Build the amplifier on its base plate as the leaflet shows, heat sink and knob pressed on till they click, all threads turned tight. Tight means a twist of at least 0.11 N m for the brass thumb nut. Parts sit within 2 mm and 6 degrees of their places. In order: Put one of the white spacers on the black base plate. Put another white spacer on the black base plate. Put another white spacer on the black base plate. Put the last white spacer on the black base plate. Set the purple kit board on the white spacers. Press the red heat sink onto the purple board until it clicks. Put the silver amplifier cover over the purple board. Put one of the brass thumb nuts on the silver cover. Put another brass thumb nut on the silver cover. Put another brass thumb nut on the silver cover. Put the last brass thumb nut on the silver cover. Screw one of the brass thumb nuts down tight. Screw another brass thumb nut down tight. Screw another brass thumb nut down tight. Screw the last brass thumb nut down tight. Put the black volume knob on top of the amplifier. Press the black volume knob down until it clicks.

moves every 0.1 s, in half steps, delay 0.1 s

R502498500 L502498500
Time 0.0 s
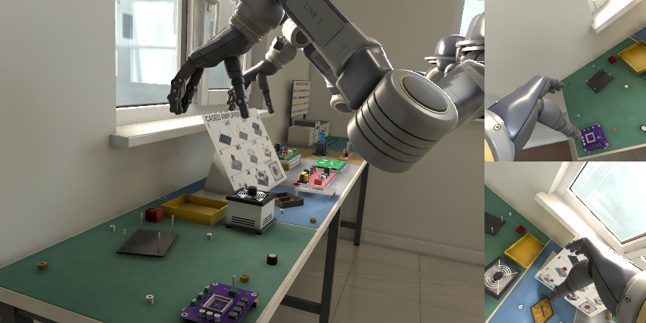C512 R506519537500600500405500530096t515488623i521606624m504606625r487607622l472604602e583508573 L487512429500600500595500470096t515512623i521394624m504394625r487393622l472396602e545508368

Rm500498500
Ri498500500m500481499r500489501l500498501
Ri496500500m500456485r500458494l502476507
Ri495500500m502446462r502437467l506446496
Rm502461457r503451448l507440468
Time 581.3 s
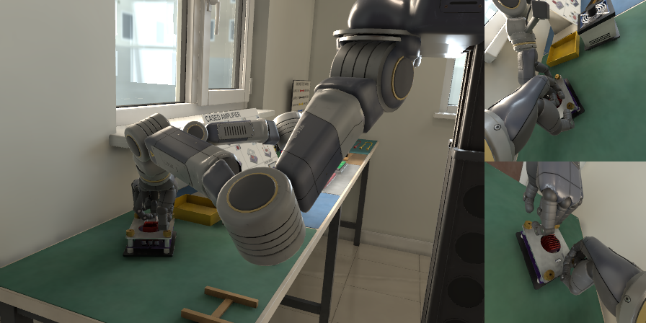C512 R448585480493599492431489429000t516542603i520551605m507545563r490543556l478542551e536535542 L463577454500600500504500400014t517473607i517433608m506457574r490460566l478461559e507539369

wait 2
Li500499501
Lt501504507i499493509m500500508
Lt501517515i499481516m499490530
Lt500529516i505469514m499462546
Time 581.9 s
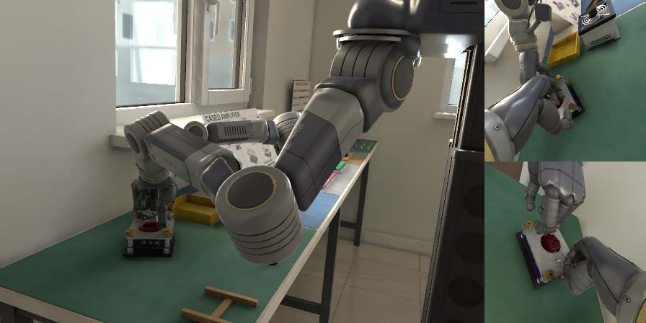C512 R448585480493599492431489429000t516542603i520551605m507545563r490543556l478542551e536535542 L463576454500600500504500400019t518476612i516427615m506457580r490460566l478461559e506538369

Lt500532508i506473506m499441538
Lt499520501i505487501m501455519
Lt498510499i503494499m502473503
Rt502503500i501495499
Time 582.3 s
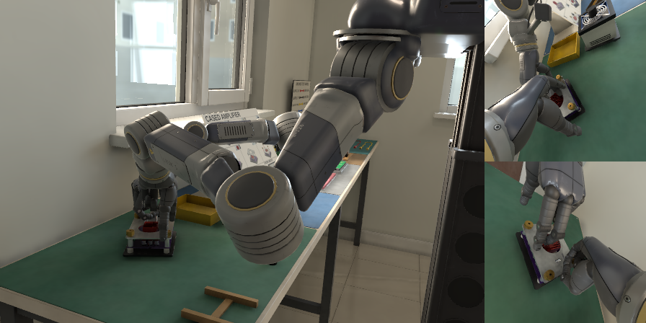C512 R448585480493599492431489429000t516542603i520551605m507545563r490543556l478542551e536535542 L463577455500600500504500400096t517509624i522397625m505401626r490460566l478461559e506538369

Ri501496499
Lm500498499
Ri500495499 Le493486494
Le483462482
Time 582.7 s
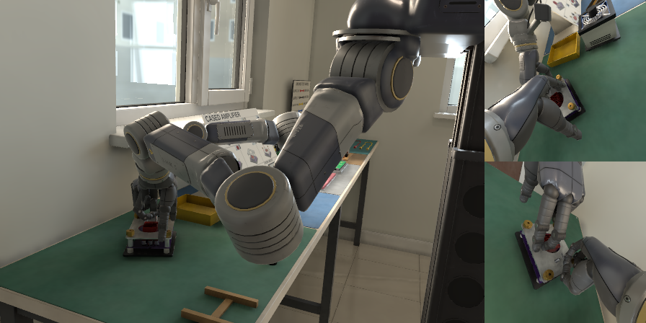C512 R448585480493599492430489429000t517542603i521551605m507545563r490543556l478542551e536535542 L463577455500600500504500400096t516512623i523394624m506394625r490460566l478461559e506537368

Le476444477
Rt502504501i500494500 Le476438479
Le475436483
Le476436487
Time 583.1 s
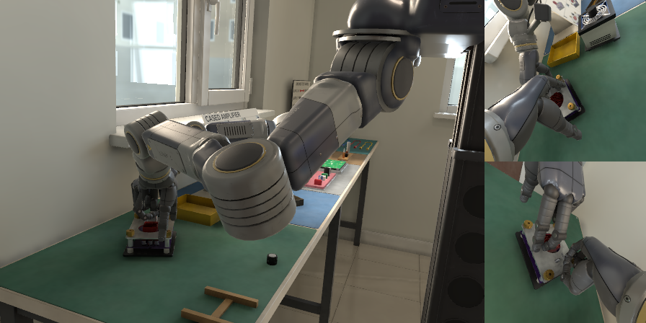C512 R448585480493599492431489429000t516542603i520551605m507545563r490543556l478542551e536535542 L463576455500600499504499400096t516512623i523394624m506393625r490460566l478461559e501523363

Rt502504500 Le477436493
Le484456497
hold
hold
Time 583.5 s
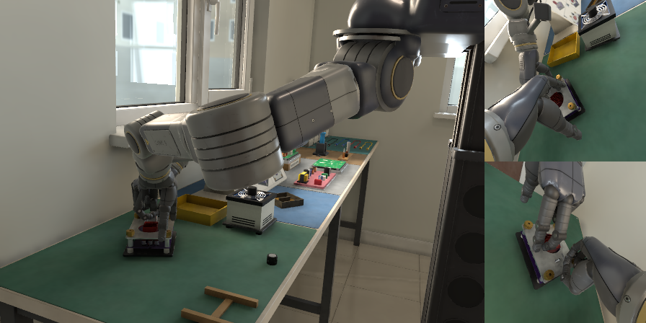C512 R448585480493599492431489429000t516542603i520551606m507545563r490543556l478542551e536535542 L463577454500600499504499400096t516512623i523394624m506393625r490460566l478461559e498514362

hold
R507502506 L504492501t499489501i500507501m500507500
R509476508 L510484500500502500500t499484501i500512501m500513500
R516452522i501494497 L525480499500506500500t500486500i500513500m500513500
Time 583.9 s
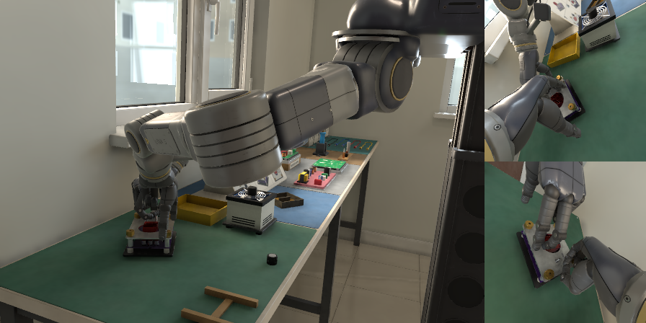C512 R449583481495600493431491429000t516541605i520550608m507545563r490543556l478542551e535534543 L463575454500600500504500400085t515502624i523402626m506401625r490460566l478461559e498514361

R529442539 L541482498500508500500t500488500i500511500m500512500
R543458560e536494552 L553490499500510500500t500486500i500512500m500512500e511492488
R551476572e550502555 L562498498500512500500t500486500i500512500m500512500e513494488
R551484578e557510549 L564502497500514500500t500488500i500511500m500512500e515500487
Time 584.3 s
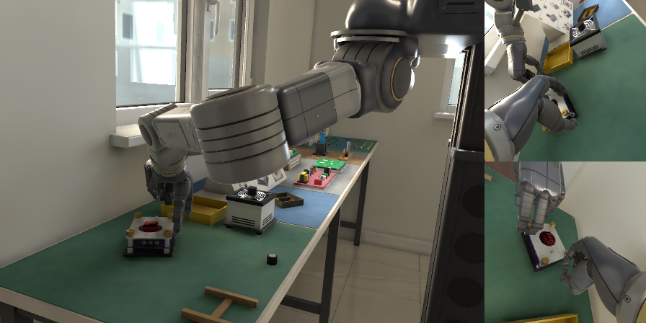C512 R457574493494600493430491429000t516541605i520550608m507545563r490543556l478542551e544533554 L474573454500600500496500400052t515485624i523418625m506417625r490460566l478461559e501512358

R554486576e559510543 L564506497500514500500t500496500i500511500m500512500e515504489
R550486574t501501500i499498499m500500499l500500499e557508538 L564508495500514500500t500499500i500505500m500505500e514504491
R547490569t501500500i499499499m500499501r500499501l500499501e553508531 L566506497500514500500t500498500i500504500m500504500
R538492555i500499499m500499503r500499503l501499502e540506523 L566506497500514500500t500501500i500501500m501500500
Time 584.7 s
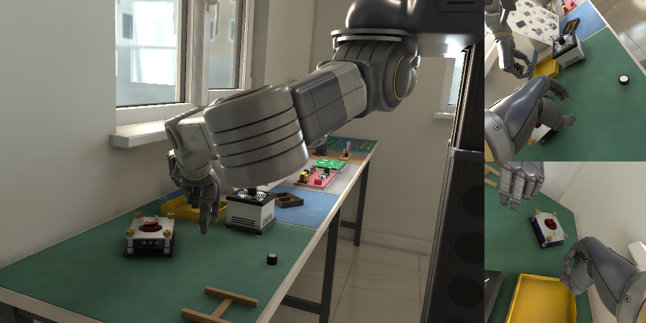C512 R466571508494600493430491429000t516540606i519551608m507545563r490543556l478542551e554535562 L486574453500600500486500401038t515480624i523427625m506427625r490460566l478461559e504512356

R527494538m500499504r500499503l501499503e528502514 L564506497500514500500t501492499i500505499m500505499r500500499l501500499
R514496521m500500503r500499503 L562506496500514500500t500498500i500501500m500502500r499500500l501500500
Rm500500502 L564506495500514498500t500490498i500505499m499505499r500500499
Ri500499499l500500501 L566508495500514498500t499502500i500498500m500499500r500500501
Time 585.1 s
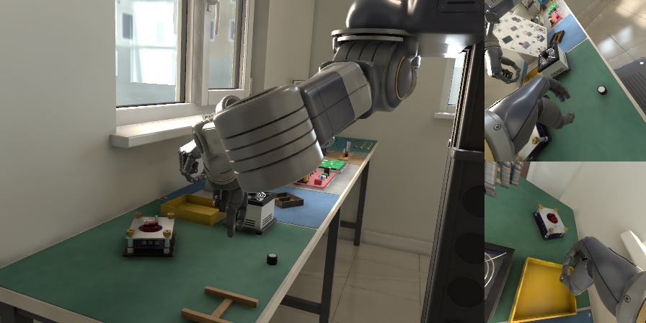C512 R471570515494600493431491429000t516540606i520551608m507544567r490541560l479540554e561536565 L502576453500600500474500403029t515475624i523431625m506431625r490460566l479461559e507513354

L564510495500514500500m500498501
Rm500500501 L560512496500514500500
L554516497500512500500t500502501
L541522498500508500500e497506504
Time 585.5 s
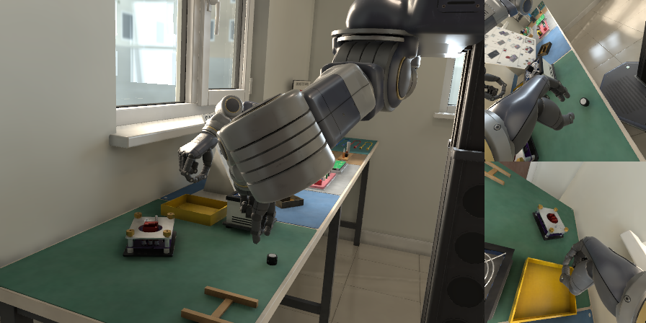C512 R471570515494600493431491429000t516540606i519551608m507544568r490541560l479540555e561536565 L515579452500600500464500407034t514477624i523429625m506429626r490460566l479461559e509515353

L529524498500506500500
L516522499
L508518500
hold
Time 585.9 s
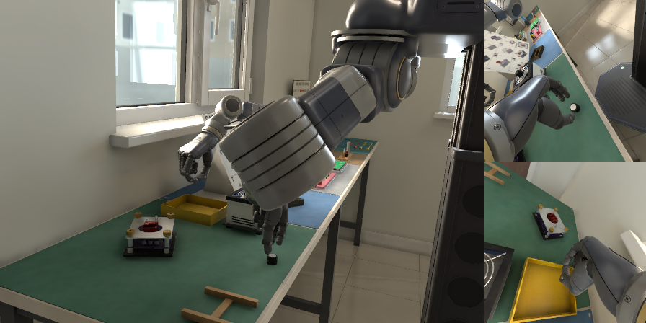C512 R471570515494600493431491429000t516540606i519551608m507544568r490541560l479540555e561536565 L519583452500600500462500408034t515478625i523429625m506429626r490460566l479461559e509517353

hold
hold
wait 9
L502510498
L504522499500502500500
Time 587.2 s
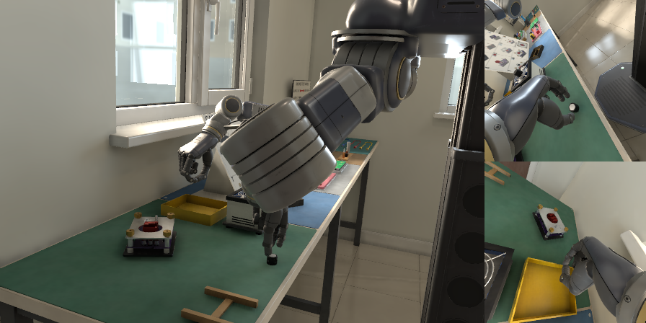C512 R471570515494600493431491429000t516540606i519551608m507544568r490541560l479540555e561536565 L519584452500600500462500407034t515478625i523429625m506429626r490460566l479461559e509517353

L504528499
L502526500
L502514500
hold
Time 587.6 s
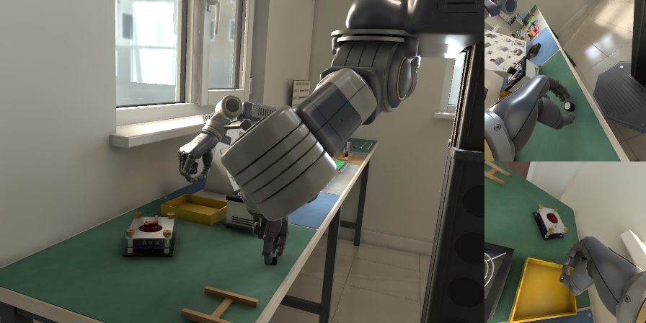C512 R471570515494600493431491429000t516540606i519551608m507544568r490541560l479540555e561536565 L520590452500600500461500408034t515478625i523429625m506429626r490460566l479461559e510519354

hold
Lt500495500i500503501m500505500
Lt500494500m500506500
Lt500494500i500505500m500506500
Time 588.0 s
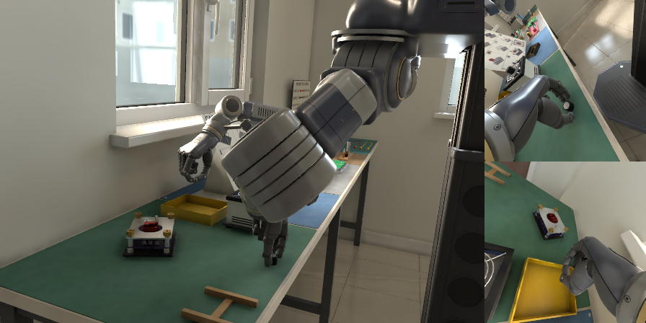C512 R471570515494600493431491429000t516540606i519551608m507544568r490541560l479540555e561536565 L520590452500600500461500408027t515474625i523431626m506433626r490460566l479461559e510519354

Lt500495500i500507500m500506500
Lt500495500i500506500m500506500
Lt500495500i500506500m500506500
Lt500500499i500507499m500501499
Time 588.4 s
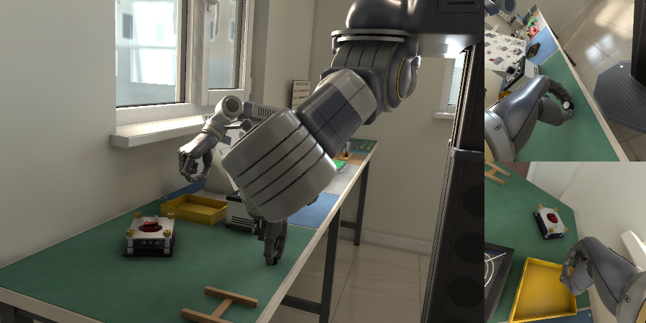C512 R471570515494600493431491429000t516540606i519551608m507544568r490541560l479540555e561536565 L520590452500600500461500408017t515470625i523438626m506439626r490460566l479461559e510519354

Lt500495498i500503499m500503498
Lt501486496i499505498m500507497r500500498l500500499
Lt502481495i499506498m500508497r500500497l500500497
Lr500500497
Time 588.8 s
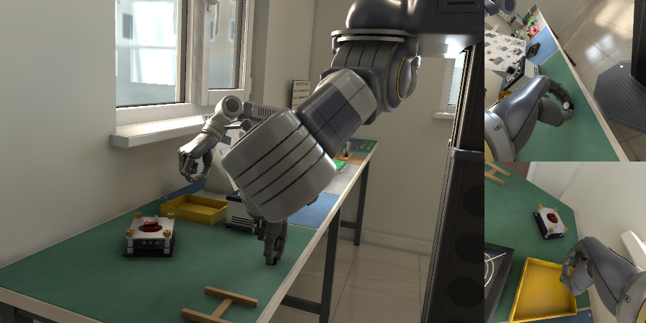C512 R471570515494600493431491429000t516540606i519551608m507544568r490541560l479540555e561536565 L520590452500600500461500408014t515469624i524439626m507439626r490460565l479461558e510519354

Li499507498r500500497l501500497
Lr500500497
Lm499509496r500500497l501499498
Lr500500497l500500498
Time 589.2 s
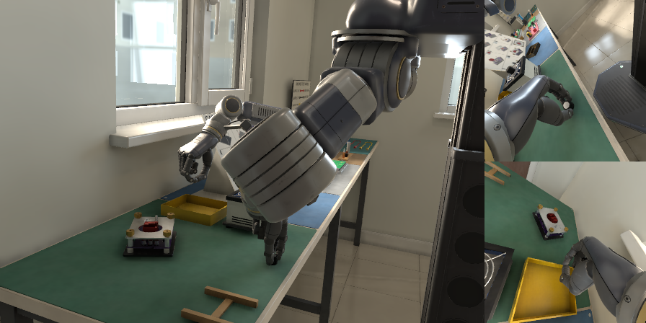C512 R471570515494600493431491429000t516540606i519551608m507544568r490541560l479540555e561536565 L520590452500600500461500408014t515468624i524439626m507439626r490460561l479460555e510519354

L500498500
L498482502500496500500i498508497r500499497l500500498
L491466504500492502500t502483494
L476462509500482502500t502482494l500499498
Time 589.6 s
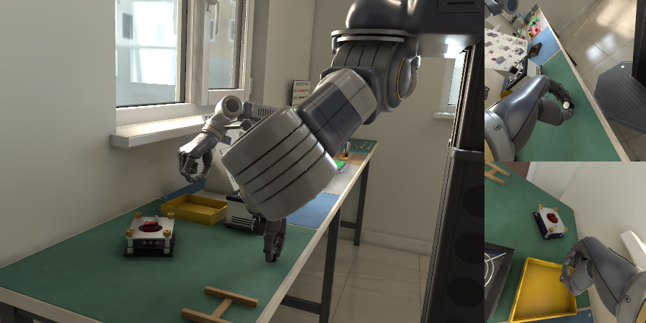C512 R471570515494600493431491429000t516540606i519551608m507544568r490541560l479540555e561536565 L518586452500600500464500407014t515468624i523440625m506439625r490459558l479460552e510518354

L460466516500470500500r499499499
L453474519500466500500l500499499
L451478520500466500500
L449482520500464500500r500498499
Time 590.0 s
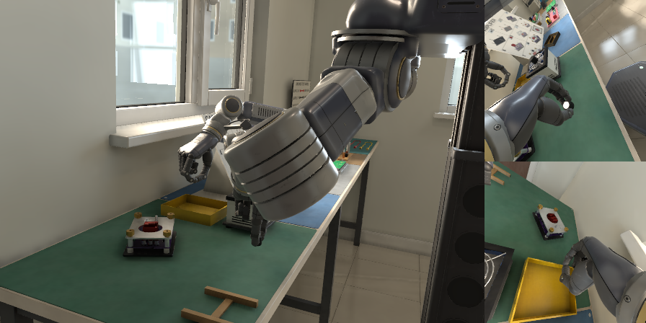C512 R471570515494600493431491429000t516540606i519551608m507544568r490541560l479540555e561536565 L508580456500600500488500401014t515468624i523439625m506439625r490459557l478459551e510520354

L449484520500464500500
L451484519500464500500
L451484519500464502500
L451486520500464502500
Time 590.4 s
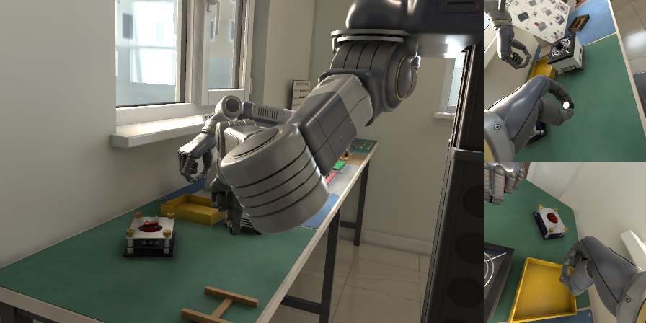C512 R471570515494600493431491429000t516540606i519551608m507544568r490541560l479540555e561536565 L496576460500600500516500401014t515468624i523439625m506439625r490457556l478459551e509525357

L451486520502464500500
L451484520502464500500
L451484519500466502500
L451484519500466502500
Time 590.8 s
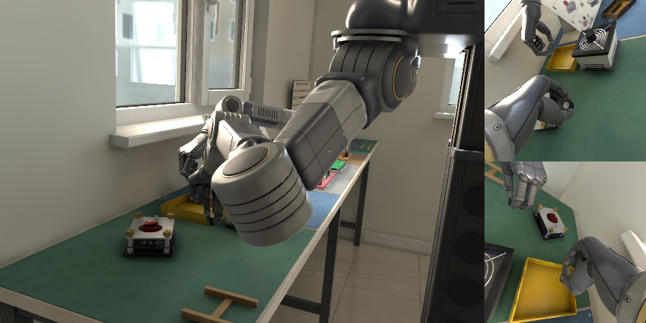C512 R471570515494600493431491429000t516540606i519551608m507544568r490541560l479540555e561536565 L484573465500600500542500409014t516468624i523439625m506439625r490457556l478459551e505530363

L451484520500464500500t500482494
L451486520500464500500e469510541
L451486520500464502500e469506541
L451484519500464502500t501481494i499509497m500509496e469504543
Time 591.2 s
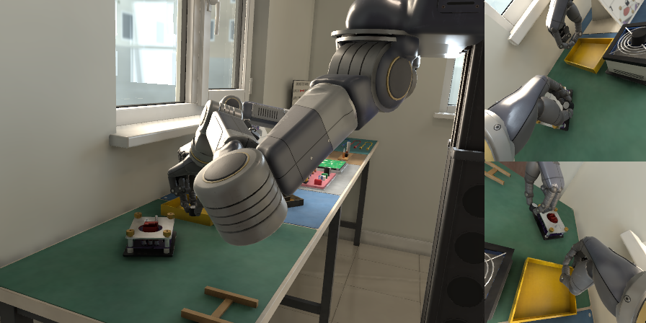C512 R471570515494600493431491429000t516540606i519551608m507544568r490541560l479540555e561536565 L473570469500600500566500425014t515468624i523439625m506439625r490457556l478459551e499533372

L451484519500464502500m500510496
L451486519500464502500t501480493
L451488520500466500500i498509497
L453492519500468500500t502479492i498510496
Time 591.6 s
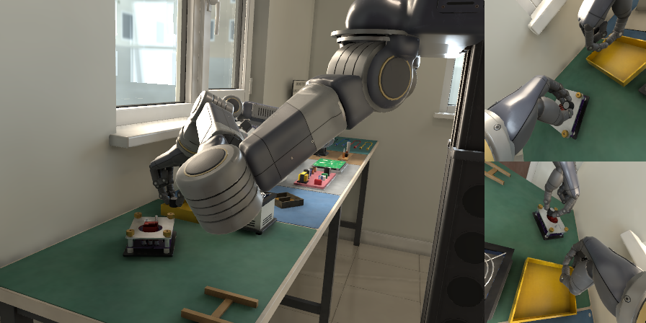C512 R471570515494600493431491429000t516540606i519551608m507544568r490541560l479540555e561536565 L461567473500600500584500445014t515468624i524440625m507439626r490457556l478459551e492534382

L458494516500470502500t502478492m499511495
L471502512500478502500
L482508507502486502500e492498517
L492506500
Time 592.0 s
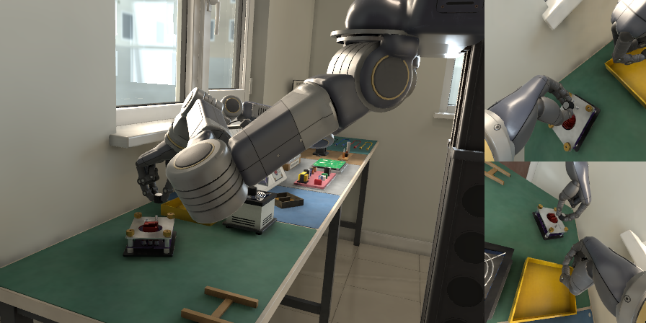C512 R471570515494600493431491429000t516540606i519551608m507544568r490541560l479540555e561536565 L454568476500600500592500461013t515468624i524440625m506439625r490457556l478459551e489533389

L500502500500498500500
R502500498
hold
hold
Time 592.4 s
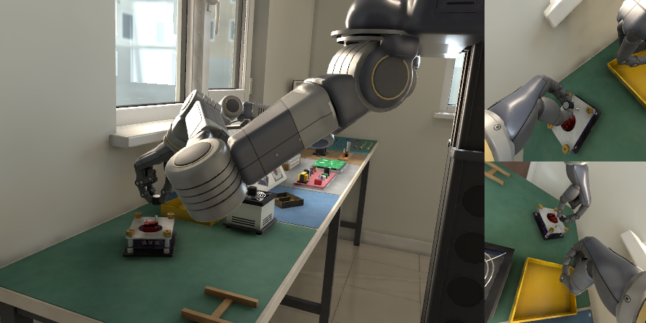C512 R471570515494600493431491429000t516540606i519551608m507544568r490541560l479540555e561536565 L454568476500600500592500462013t515468624i524440625m506439625r490457556l478459551e489533389

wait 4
L502508500496500499500
L500516500490500498500
L500520500488500498500
L502520502490500498500
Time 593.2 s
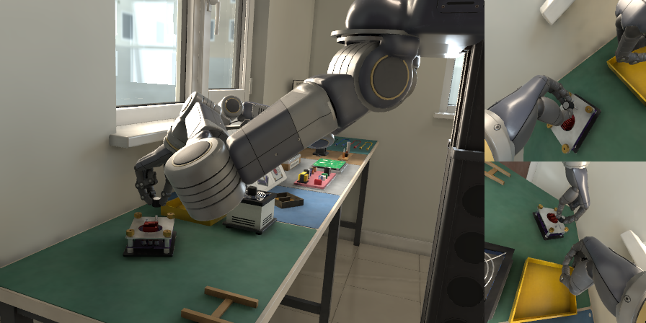C512 R471570515494600493431491429000t516540606i519551608m507544568r490541560l479540555e561536565 L453571476501600495592497462013t515468624i524440625m506439625r490457556l478459551e488533391

L502518500492500498500
L502516498
hold
L502502500
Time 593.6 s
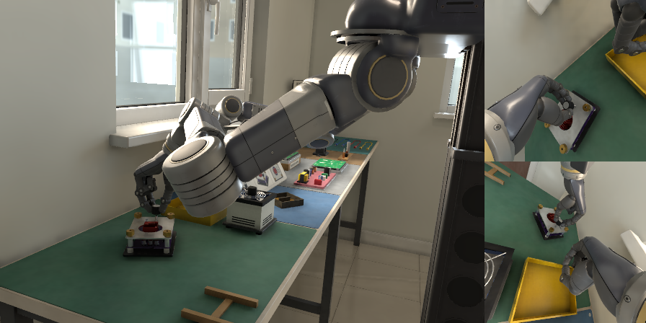C512 R471570515494600493431491429000t516540606i519551608m507544568r490541560l479540555e561536565 L454575476502600491592494462013t515468624i524440625m506439625r490457556l478459551e488534393

hold
hold
L500502498
L500506498
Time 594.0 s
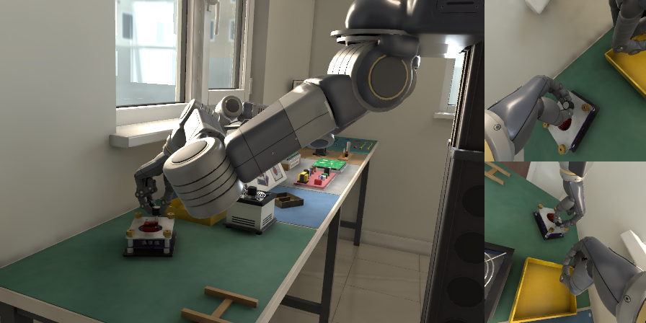C512 R471570515494600493431491429000t516540606i519551608m507544568r490541560l479540555e561536565 L453575476502600491592495462013t515468624i524440625m506439625r490457556l478459551e488534393

L502508498
L502508498
L502506500
L502506500
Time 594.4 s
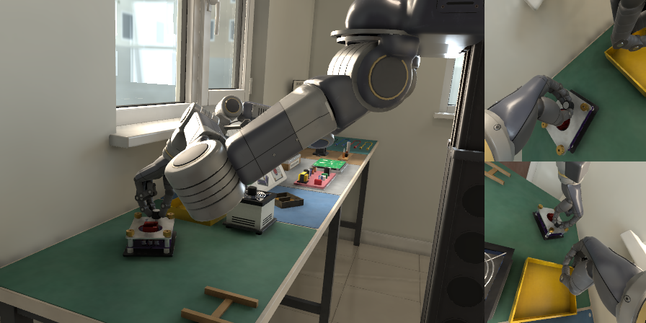C512 R471570515494600493431491429000t516540606i519551608m507544568r490541560l479540555e561536565 L453577476502600491592494462013t515468624i524440625m506439625r490457556l478459551e488535393

L502506500
hold
L502500498
L502500498
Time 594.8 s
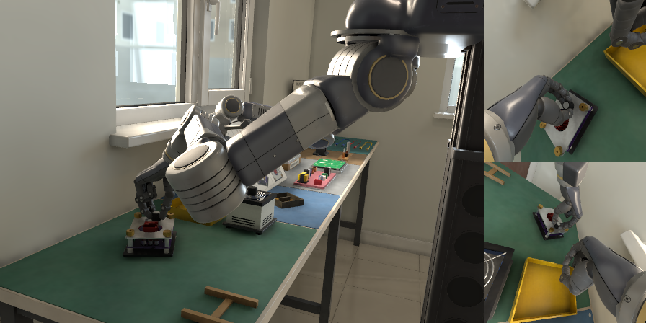C512 R471570515494600493431491429000t516540606i519551608m507544568r490541560l479540555e561536565 L453578476502600491592495462013t515468624i524440625m506439625r490457556l478459551e489535393

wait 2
Lt501489497i499505499m500506498
Lt501500500i500500501m500501500
Lt500501500i500499500m500499500
Lt500502500i500497500m500497500
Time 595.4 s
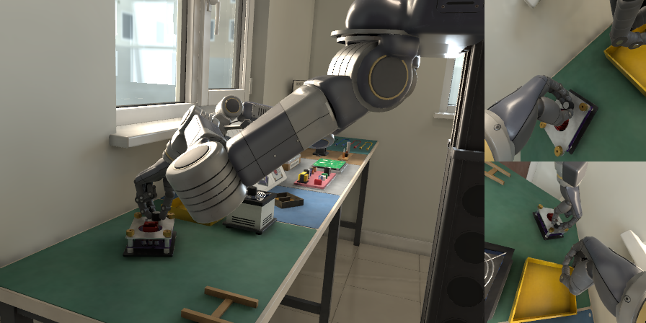C512 R471570515494600493431491429000t516540606i519551608m507544568r490541560l479540555e561536565 L453578476502600491592495462016t515469625i524439626m506439626r490457556l478459551e489535393

Lt500503499i500496499m500496499
Lt500507500i500492500m500492500r500501502l500501501
Lt500506500i500494500r500500504l501503503
Lm500496500r500501504l501502505
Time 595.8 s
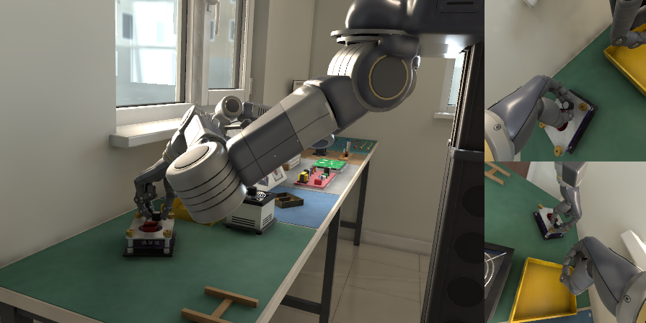C512 R471570515494600493431491429000t516540606i519551608m507544568r490541560l479540555e561536565 L453578476502600491592494462024t515473624i524434625m506434625r490457556l478459551e489535393

Lt500501500r500503504
Lr500502504
Lr500501505l500500502
Lr500499503
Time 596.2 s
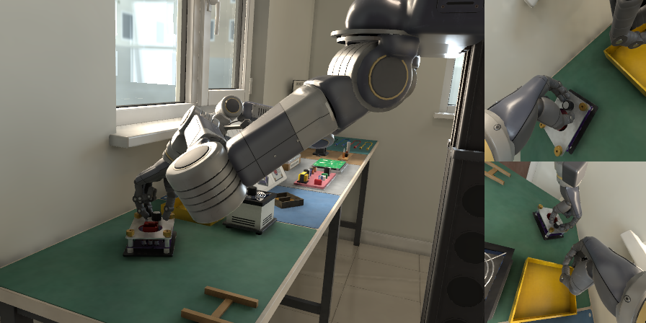C512 R471570515494600493431491429000t516540606i519551608m507544568r490541560l479540555e561536565 L453578476502600491592495462032t515477624i524430625m506430625r490460563l479461556e489535393

Lr500500502l500500502
Lr500500501
L502492500l500500502
L502480500502500500500e492488500
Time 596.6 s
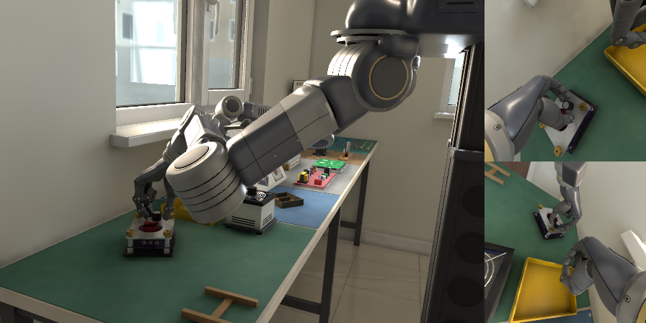C512 R471570515494600493431491429000t516540606i519551608m507544568r490541560l479540555e561536565 L453578476502600491592495462032t515477624i524430625m506430625r490460566l478461559e488535393

L502476498504500501500
L501480496508500502500
L502484498512500502500
L502486498512500502500
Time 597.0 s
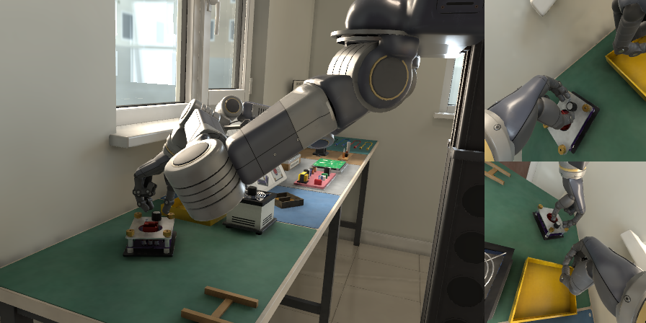C512 R471570515494600493431491429000t516540606i519551608m507544568r490541560l479540555e561536565 L454573476501600496592498462032t515477624i524430625m506430625r490460566l478461560e489534390

L502490498508500502500
hold
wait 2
Lt500495500i500505500m500505500
hold
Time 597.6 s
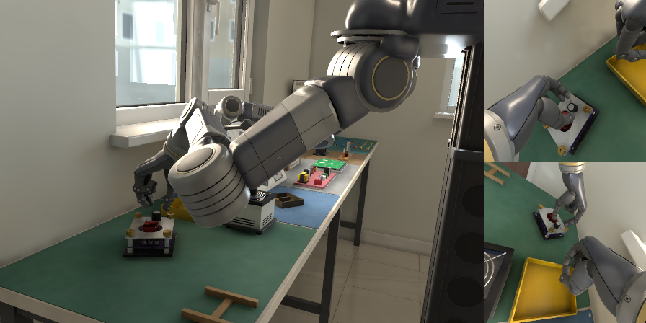C512 R471570515494600493431491429000t516540606i519551608m507544568r490541560l479540555e561536565 L454572476500600500592500462032t515477624i524430625m506430625r490460566l478461560e490535389

Lt500495500i500505500m500505500
Lt500495500i500505500m500505500
Lt500496500i500505500m500505500
Lt500496500i500505500m500505500
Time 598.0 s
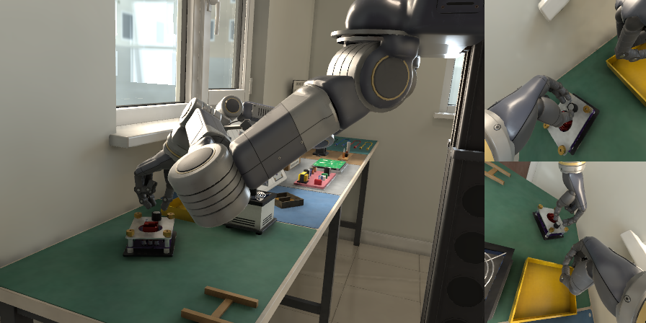C512 R471570515494600493431491429000t516540606i519551608m507544568r490541560l479540555e561536565 L454572476500600500592500462017t515470624i524438625m506437625r490460566l478461560e490535389

Lt500496500i500505500m500505500
Lt500495500i500505500m500505500
Lt500495500i500506500m500505500
Lt500495500i500506500m500505500
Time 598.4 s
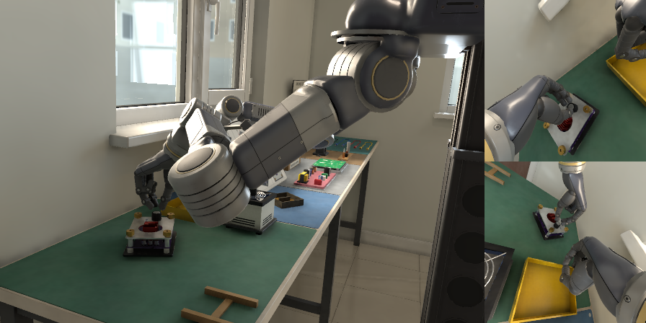C512 R471570515494600493431491429000t516540606i519551608m507544568r490541560l479540555e561536565 L454572476500600500592500462006t515464625i524444626m506443625r490460566l478461560e490535389

Lt500495500i500505500m500505500
Lt500495500
Lt500497499i499503499m500502499
Lt500493497i498504498m499504498r500500498l501499499
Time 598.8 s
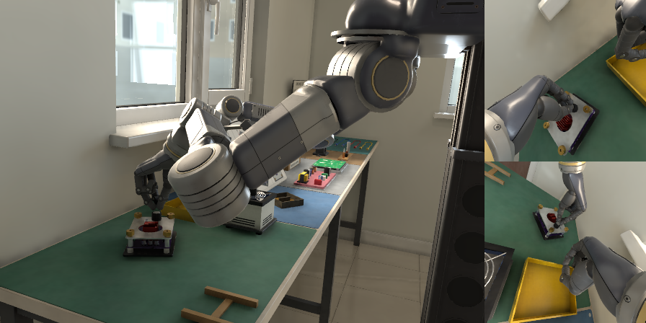C512 R471570515494600493431491429000t516540606i519551608m507544568r490541560l479540555e561536565 L454572476500600500592500462000t515460625i524449626m507448626r490460566l478461560e490535389

Lt501488496i498506498m499506497r500500497l501500497
Lt500495499i499502499m500503499r500500497l501499497
L502500500t501497499i500502499r500500497
Lm500501499l500500498
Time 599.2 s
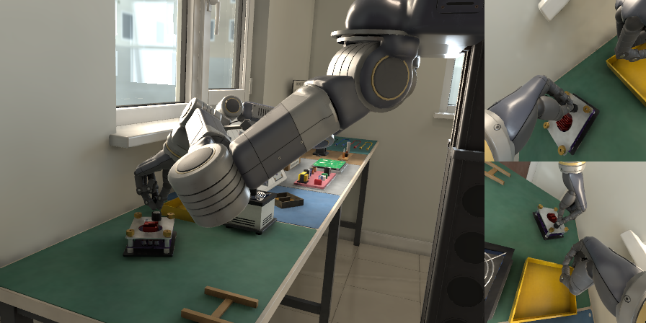C512 R471570515494600493431491429000t516540606i519551608m507544568r490541560l479540555e561536565 L454572476500600500592500462000t515458624i523450626m506450625r490460563l479461557e490535389

L502502498t501496499r500499499l500500499
L502502498
L502504500t501495499m500502500
L502506500i500499500m500501500
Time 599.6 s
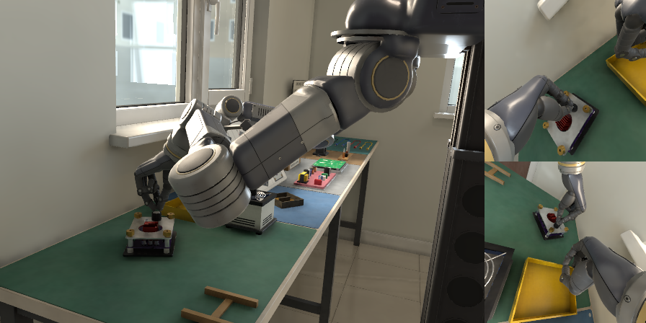C512 R471570515494600493431491429000t516540606i519551608m507544568r490541560l479540555e561536565 L454573476500600500592500462000t515460625i523452625m506450625r490459561l479460555e490535389

Lt501496499i500498500r500500501l500500501
L500502498
L502502498r500500502l500500501
L502502500
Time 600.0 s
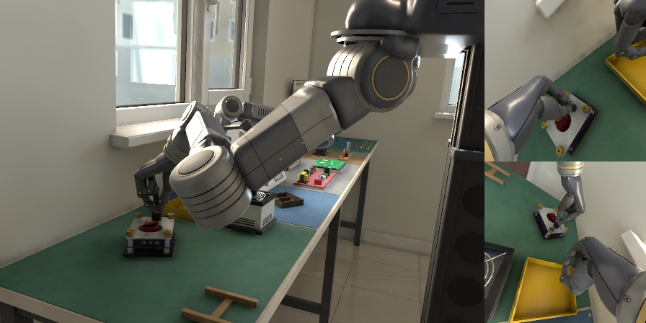C512 R471570515494600493431491429000t516540606i519551608m507544568r490541560l479540555e561536565 L454574476500600500592500462000t515460625i523452625m506450625r490459562l479460556e491536389

Lt500496498
hold
Lt501492497i500501499m500503498
Lt502485495i499504498m499506497r500500497l500500498
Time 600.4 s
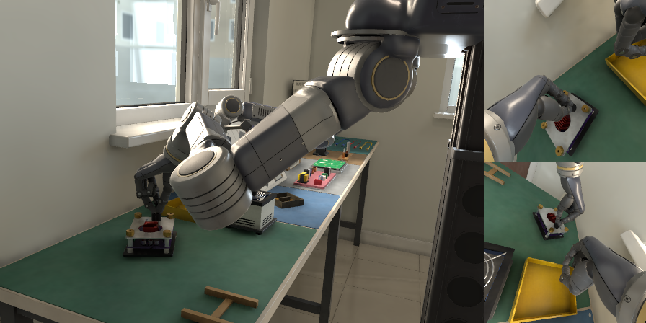C512 R471570515494600493431491429000t516540606i519551608m507544568r490541560l479540555e561536565 L454574476500600500592500462000t514460624i523452625m506450625r490459563l478460557e491536389

Rt501500499 L502502498t502484495i499505498l501499498
L502506498t502486496i499505498l501499498
L500512498t502492498i500502499m500503499r500500497l500499498
Rt501501500 L500518498r499499498l500500499
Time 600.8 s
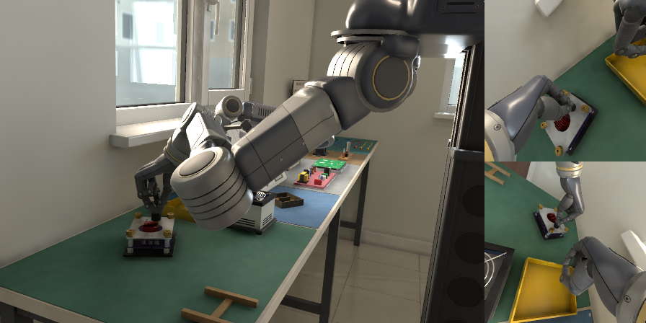C512 R471570515494600493431491429000t516539605i519551608m507544568r490541560l479540555e561536565 L454574476500600500592500462000t514459624i523453624m505451624r490459561l479459555e491536389

L500522498r499499499
L500528498t502490497i499501500r500500501
L500532498t502488496i499501500
L500536498t502487495i499502499m500502499r500500499
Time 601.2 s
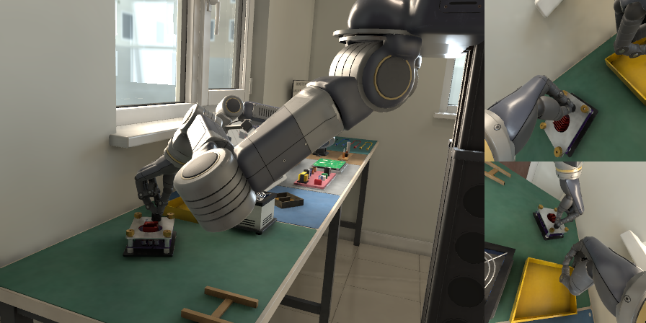C512 R471570515494600493431491429000t517539605i519551608m507544568r490541560l479540555e561536565 L454575477499600501592501462000t513461625i523455624m505453623r490459560l479459554e492537389

L501540496t503485495r500499498l500500499
L503542496
Rt501502500 L503544495t504482494i499503499m500503499r500499498l500499498
hold
